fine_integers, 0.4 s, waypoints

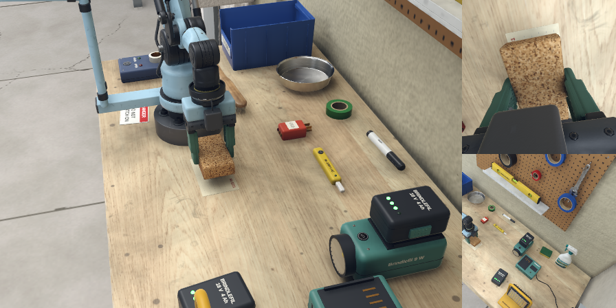R 190 19 55, 7 0 -100, 3 -100 0, 61. Camera 1050 -128 699, -78 17 -60, 23 97 -3
19028,1899,5530,-31377,-471,-1140,6133

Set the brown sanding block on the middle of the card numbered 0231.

19013,1924,4905,-31383,-442,-1123,5653
